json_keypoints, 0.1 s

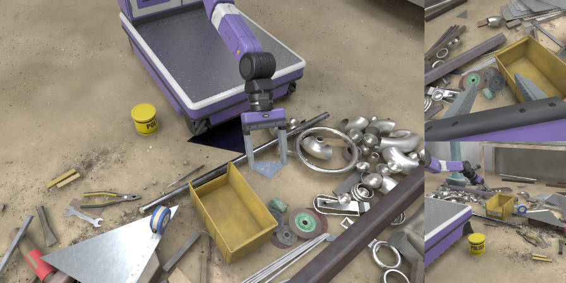R 681 -177 201, 66 -23 -71, -33 -94 0, 80. Camera 987 -537 841, -54 32 -78, 50 86 0
{"arm": {"points": [600.9, -149.3, 286.0, 697.1, -129.7, 200.7, 664.1, -224.5, 200.8]}}

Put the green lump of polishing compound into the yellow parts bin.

{"arm": {"points": [613.4, -148.2, 258.1, 705.1, -112.9, 172.7, 688.2, -211.9, 172.8]}}
